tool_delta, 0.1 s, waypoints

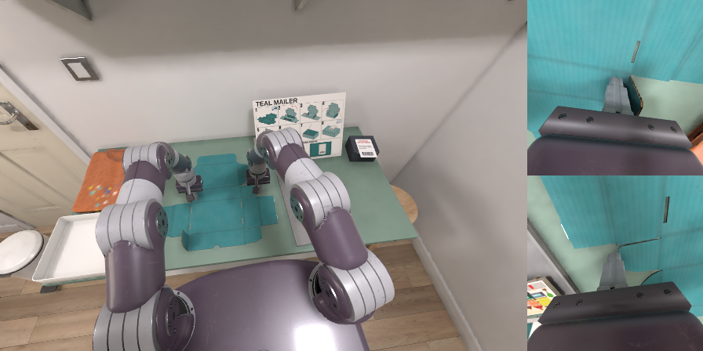R -23 830 517, 0 100 0, -99 0 -12, 0. L -295 831 481, -1 100 0, -99 -1 -13, 0. Base. Head -10 54. Camera 846, 0 81 58, 100 0 0

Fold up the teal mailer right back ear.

R500503490500501500501 L501499505501501499500 B500500500 E502500
